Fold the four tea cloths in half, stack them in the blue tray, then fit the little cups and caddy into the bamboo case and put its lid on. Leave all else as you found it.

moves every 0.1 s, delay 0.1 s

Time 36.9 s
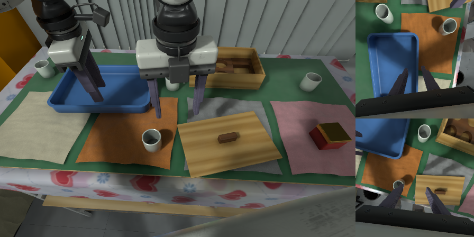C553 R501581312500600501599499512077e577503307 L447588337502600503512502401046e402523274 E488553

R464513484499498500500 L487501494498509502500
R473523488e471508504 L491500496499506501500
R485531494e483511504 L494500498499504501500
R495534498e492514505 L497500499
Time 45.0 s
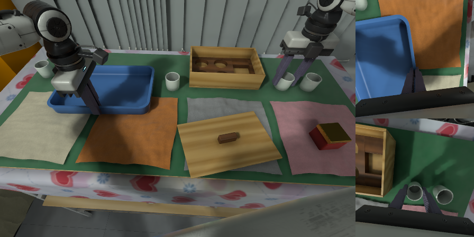C553 R597606366500600500600500495048e616526294 L441606334500600499498499400005e399531273 E488553

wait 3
R500500500500500500519 L500499501
L500498501
L500496500
L500494500
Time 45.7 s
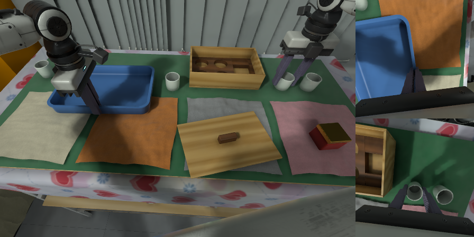C553 R597606366500600500600500495052e616526294 L441606334500600499498499400005e399531273 E488553

R500495499 L500493500
R500489500 L500492501
R500479500 L500492504
R500471499 L501493507
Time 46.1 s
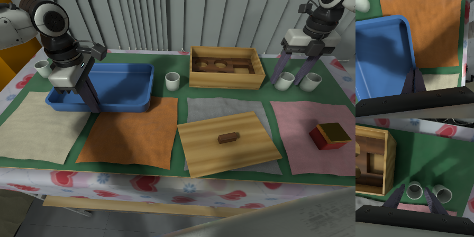C553 R597603366500600500600500495067e616525293 L441603334500600499498499400005e399530273 E488553

R499463499e499485498 L501496509
R496460498e497483500 L501498509502501500500
R489466495500496500500 L500499510
R481476491500491500500 L500499510
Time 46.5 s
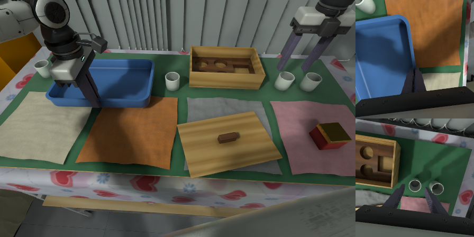C553 R596586365500600501600500495067e616518292 L441601338500600500498500400005e402529275 E488553

R475488488499488500500 L501500510
R471497487499486500497 L501500510
R468501486500485500500 L500500510
R466502485500484500500 L501500510
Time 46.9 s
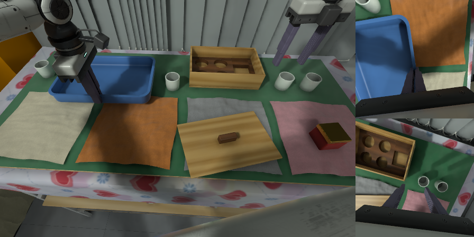C553 R586581361500600500599500512067e616517292 L441601342500600500498500400005e405530277 E488553

R466502485499485500500e496496502 L501499510501501500500
R467502485499485501497e495495503 L501499510
R467502485500485501500e494496504 L500500510
R466502484500485500500 L501500509
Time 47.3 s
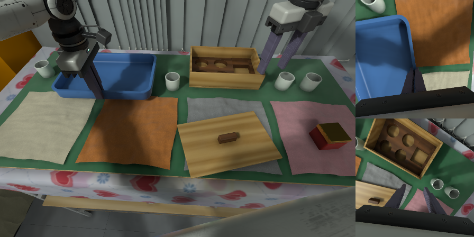C553 R571582354500600500594500535061e615515293 L442601347500600500497500400005e409530279 E488553

R466502485500485500500 L501499510
R467502485500485501500 L500499510
R467502485499485501500 L500500510501501500500
R466502485499485500496 L501499510
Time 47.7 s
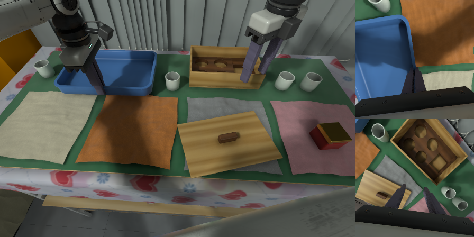C553 R556583347500600501583499556061e611514295 L442601351500600500497500400005e413531281 E488553

R466502485500485500500e485496510 L501499510
R467502485500485501500e485495509 L501499510
R467503485500485501500e483495509 L500500511
R466503485500485500500 L501501510501501500500
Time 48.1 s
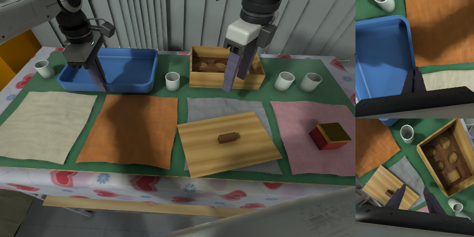C553 R541584341500600500568500573061e604513300 L442601355500600500496500400005e418531284 E488553

R467502485500485500500 L500504507
R467501485500485501496 L500506505
R466502485500485501500 L500506503
R466502485500485500500 L500506501
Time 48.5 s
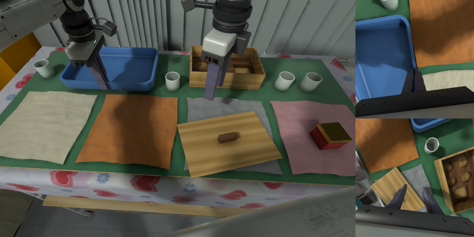C553 R526585334500600500549500587053e596512304 L442603358500600501495501400005e423533285 E488553

R466502485500484500500e474496509 L499505500
R467502485499485500500e474497508 L500503500
R468502485499486500500e474499507 L500501501
R469502486500486501497e474500506 L500501501500500500500
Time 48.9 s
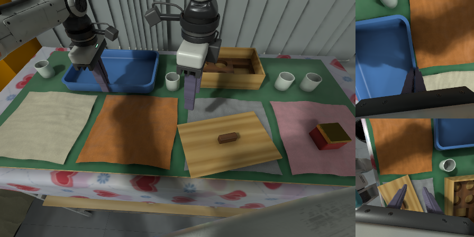C553 R511586327501600500527500596053e584511308 L442606358500600501495501400005e423534285 E488553

R473501488500488501500e478500504
R479501490500490501500
R486501493500493500500
R491501496500496500500
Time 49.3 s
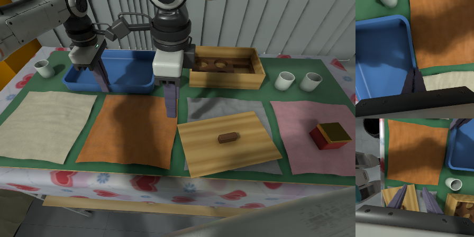C553 R500586322500600500509500600052e574511310 L442606358500600500495500400005e424534285 E488553

hold
hold
R500499500
hold
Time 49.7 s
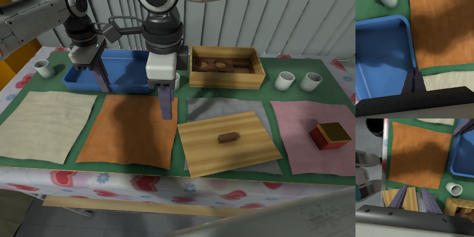C553 R497587321500600500505500600050e571511311 L442606358500600500495500400005e424534285 E488553

hold
hold
R500501500 L500500500500500500525
R500502500
R500503500
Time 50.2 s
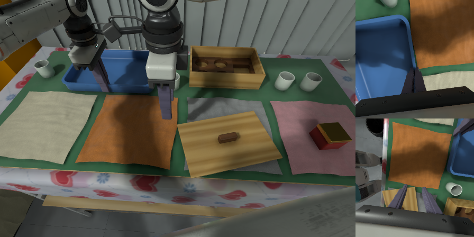C553 R497587321500600500505500600050e571511311 L442606358500600500495500400005e424534286 E488553

R500505500
R500507499 L500495500
R500508499 L500489500
R501509500 L500479500e500487500
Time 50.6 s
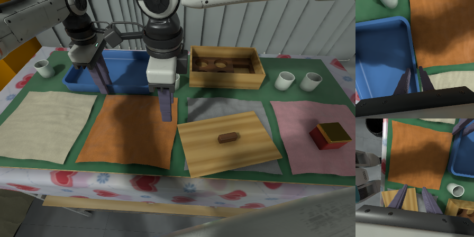C553 R497589321500600500505500600050e571512311 L442604358500600500495500400030e424534285 E488553

R501511500 L500473497500500500505e497482500
R500513500 L501474485
R500513499 L501481471500500500510
R499513499 L501490461
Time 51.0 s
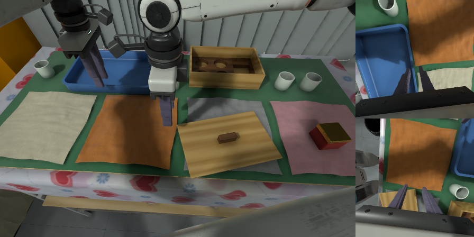C553 R497595321500600500505500600050e571515312 L443594354500600501495501400030e419527284 E488553

R500513499 L502497456499500500510
R500513500 L503500455
R500513500 L503502456499500499504e470497479
R500513499 L503509460e476500482
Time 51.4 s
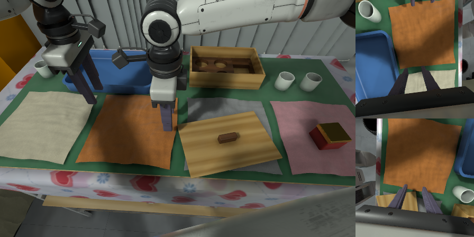C553 R497600320500600500505500600050e571518313 L444592335499600501495501400050e402525275 E488553

R500512500 L502516467e482505486
R500510500 L501523480
R500509500 L501525492
R500507500 L501523498
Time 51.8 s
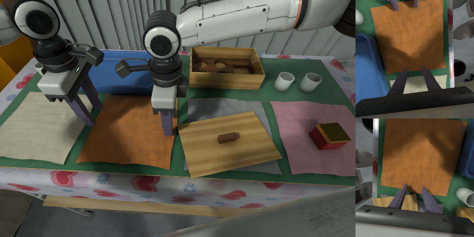C553 R497606320500600500505500600050e570520313 L444600324500600501495501400050e394527268 E488553

R500505500 L500518500
R500503500 L500512500
R500502500 L500507500
L500504500
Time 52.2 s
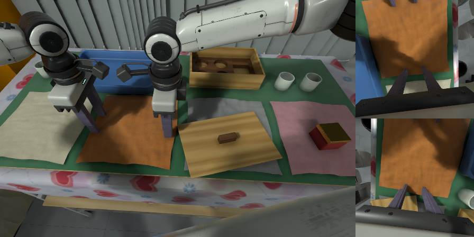C553 R497608320500600500505500600050e570522313 L444607324500600500495500400050e394531269 E488553

hold
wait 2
R500501500 L500500500
L500501500
R500502500 L500502500
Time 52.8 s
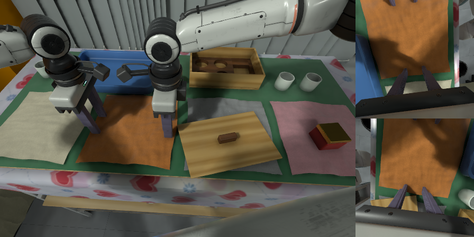C553 R497608320500600500505500600050e570522313 L444608324500600500495500400050e394531269 E488553

R500502500 L500503500
L500503500
R500501500 L500503500
R500502500 L500503500
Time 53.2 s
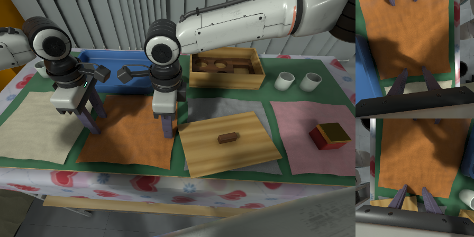C553 R497609320500600500505500600050e570522313 L444609323500600500495500400050e394532269 E488553

R500503500 L500503500
R500503500 L500503500
R500502500 L500503500
R500503500 L500504500
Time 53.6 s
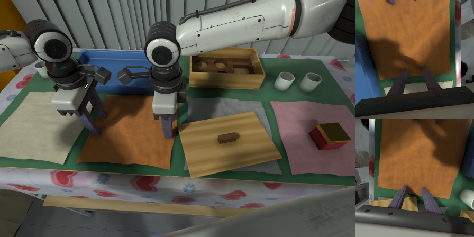C553 R497610320500600500505500600050e570523314 L444610324500600500495500400050e394533269 E488553

hold
R500503500
hold
hold
R500503500500500500492 L500503500500500500493
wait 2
L500503500500500500504
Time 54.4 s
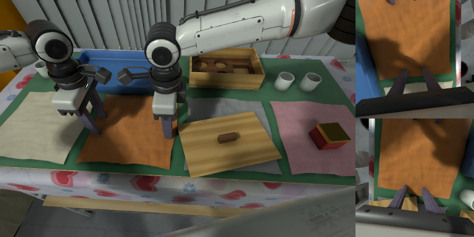C553 R497610320500600500505500600047e569523314 L444610324500600500495500400050e394533269 E488553

hold
hold
R500503500500500500494 L500504500500500500494
hold
L500503500
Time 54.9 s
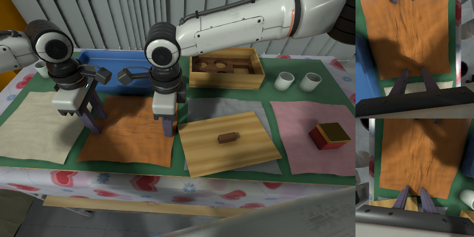C553 R497610320500600500505500600037e569523314 L444610324499600501495501400044e394533269 E488553

hold
hold
hold
R500503501500500500493 L500503500500500499493
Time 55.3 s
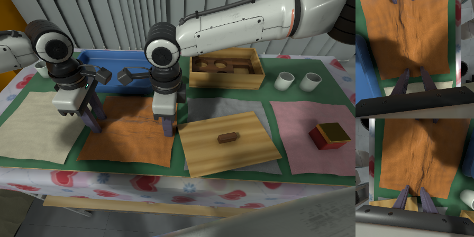C553 R497610320500600500505500600037e569523314 L444610324499600500495500400038e394533269 E488553

hold
hold
L500504500
R500504500500500500494 L500504500499500500494
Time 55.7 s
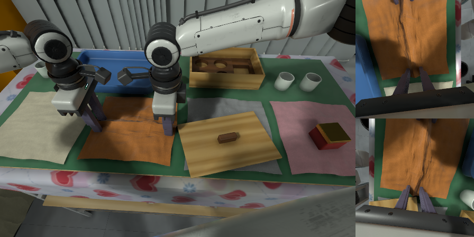C553 R497610320500600500505500600030e569523314 L444610324500600501495501400031e394533269 E488553

hold
R501503501 L500503500500500500500
hold
R500503500500500500494 L500504500500500500494
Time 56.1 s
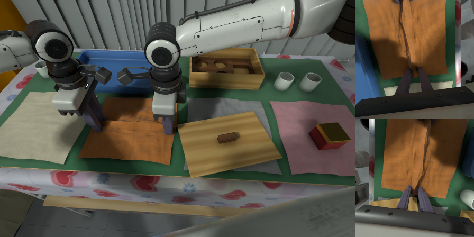C553 R497610320500600500505500600025e569523314 L444610324500600500495500400025e394533269 E488553

hold
hold
R501504501
R501504501500500500493 L500504500500500500493
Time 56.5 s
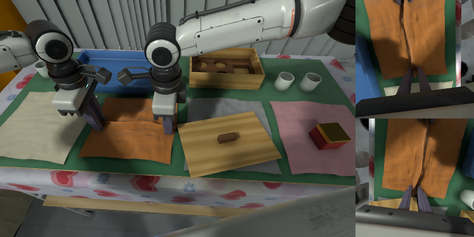C553 R497610320500600500506500600019e569523314 L444610324500600501495500400020e394533269 E488553

hold
hold
R500503500
R500503500500500500496 L499503500499500499496
hold
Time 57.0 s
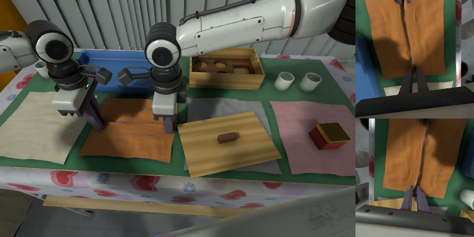C553 R497610320500600500506500600009e570523314 L444610324500600501495501400009e394533269 E488553

L500504500
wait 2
R501504501
R500504501500500500495 L499505500500500500495
hold
R500503501
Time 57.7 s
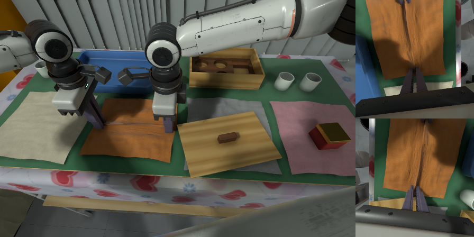C553 R497610320500600501506500600009e569523314 L444610324500600501495501400009e394533269 E488553

hold
hold
L500504499
R501504501
hold
R501503501
L499505499
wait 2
L499504499
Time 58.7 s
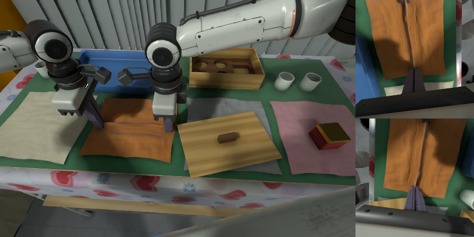C553 R497610320500600500506500600002e570523314 L444610324500600501495501400003e394533269 E488553

R501504501
hold
hold
L500505499
R501503501
hold
hold
R501504501 L499504499
hold
hold
R501503501
L500505499
hold
R501504501
hold
L499504499
hold
R501503501
L500505499
hold
hold
R501504501 L499504499
hold
hold
R501503501 L500505499
hold
hold
R501504501 L499504499
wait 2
R501503501
L500505499
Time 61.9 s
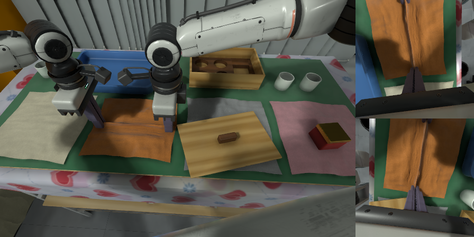C553 R497610320500600500506500600002e570523314 L444610324500600501495501400003e394533269 E488553

hold
hold
R501504501
L499504499
hold
hold
R501503501
L500505499
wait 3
R500502501 L499504499
R500501501 L499502499
R500498501 L499499499
R500494501 L498495499
R499489501 L498490499
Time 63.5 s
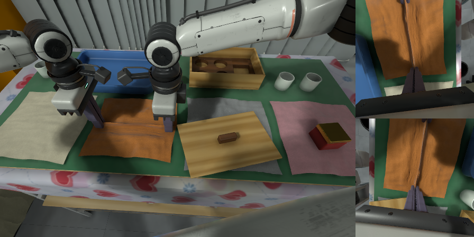C553 R497609320500600500506500600002e570523313 L444609324500600500495500400003e394533269 E488553

R498486501 L498487499
R498484501 L498484500
R498482501499500499500 L498482500
R498480501 L497480500
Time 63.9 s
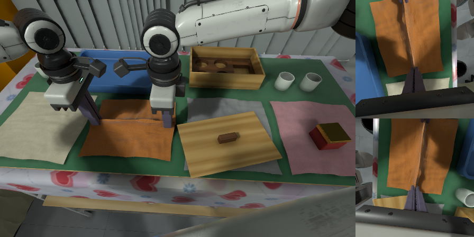C553 R496603320500600500506500600002e570521313 L444604323500600500495500400003e393531268 E488553

R497480501 L496479501499500501500
R495479503 L495479502
R495480504 L495480503500501500500
R493480506502499500500e494487497 L493480506502501500500
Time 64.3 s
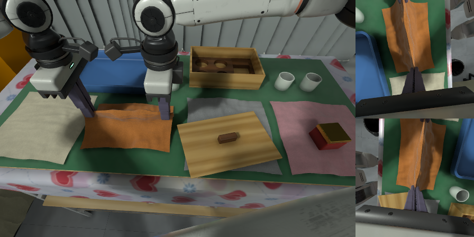C553 R495594321500600500506500600002e569517313 L442595324500600500495500400003e393527268 E488553

R493481508504500500500 L492481508503500500500
R492482510505500499500 L491481509505500500500e496489494
R491483511506500499500 L491483511506500500500
R490484512507500500500 L490484512506500500500
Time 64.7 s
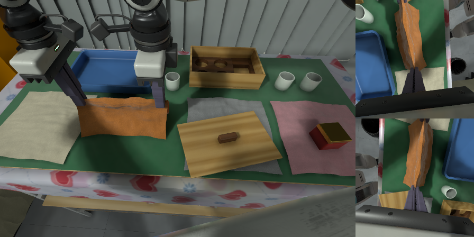C553 R492585324501600505505495600002e565511311 L439586327500600504494504400003e392523266 E488553

R490484513507500500500 L489484513507500500500
R490485514506500500500 L489485513507500500500
R489485514506500500500 L489485513506500499500
R489485514506500499500 L489485514506500499500
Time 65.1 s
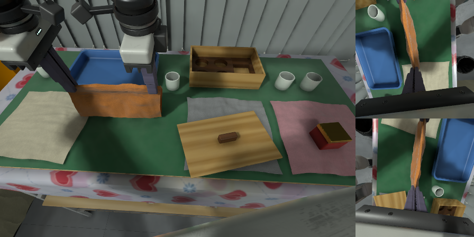C553 R487578330501599514505486599002e561507310 L434578332500599514494514401003e389520263 E488553

R489485513506500499500 L489485514507500500500
R490486512506500500500 L489486512506500500500
R491487511506500500500 L491487511505500500500
R493489510505500500500e492491496 L493490510505500500500
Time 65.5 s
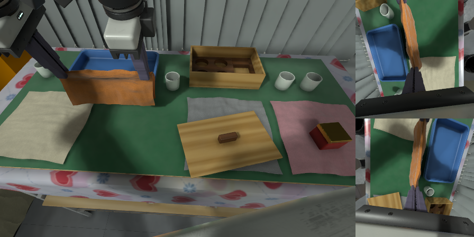C553 R482572336502597523505477597002e556504309 L429572338501597523494523403003e388519261 E488553

R494492507504500500500 L494492508504500500500
R496495505 L496495505
R498497503501500500500 L497497503501499500500
R499499502501500500500
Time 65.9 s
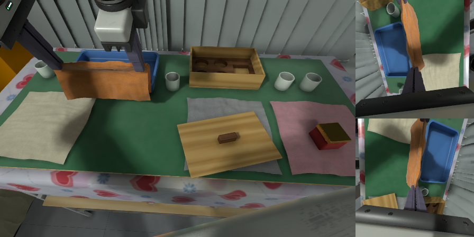C553 R480568339502596528505472596002e553502307 L427569342502596528495528404003e387519260 E488553

L500500500501500500500
hold
hold
hold
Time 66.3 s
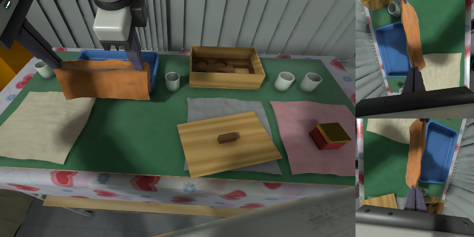C553 R479568340502596529505471596002e552502307 L427568342502596529495529404003e387519260 E488553

hold
hold
hold
hold
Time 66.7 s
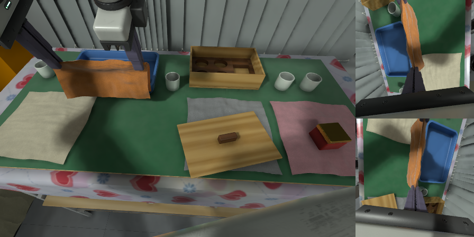C553 R479568340502596529505471596002e552502307 L427568342502596529495529404003e387519260 E488553

hold
hold
hold
hold
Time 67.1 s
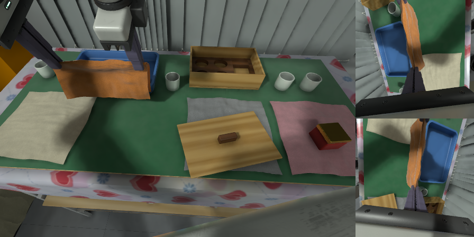C553 R479568340502596529505471596002e552502307 L427568342502596529495529404003e387519260 E488553

hold
hold
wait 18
R500500502 L499500502
R500500505501500500500 L499500505501500500500
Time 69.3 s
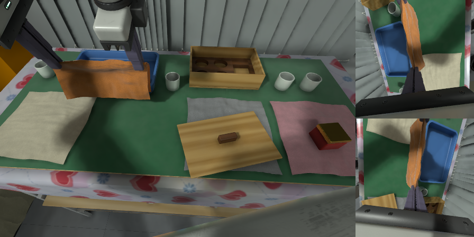C553 R479568340502596529505471596002e552502307 L427568342502596529495529404003e387519260 E488553

R499500509503500500500 L499500509502500500500
R499501513504500500500 L498501513503500500500
R498501518504500499500 L498501519505500500500
R497501523505500499500 L498501524506500500500
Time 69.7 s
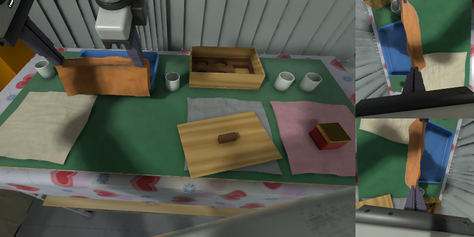C553 R479568346502594534505466594002e551503307 L426569348502594534495534406003e388520261 E488553

R497501526507500500500 L497501526507500500500e505500506
R497501528507500500500 L497501528507500500500
R497501529507500500500 L497500529507500500500
R497501529508500500500e492503499 L497501529508500500500
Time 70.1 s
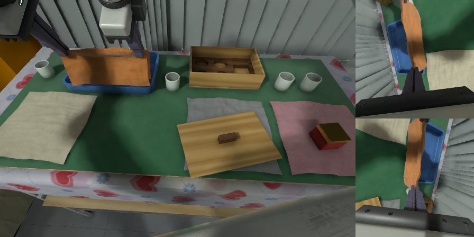C553 R477569356503591541505458591002e548504308 L425569359502591541495541409003e390520264 E488553

R496501529508500500500e491502498 L496501529508500500500
R496500528507500500500 L496500529508500500500
R497501528507500499500 L497500529508500500500
R497501529508500499500 L497501529507500499500
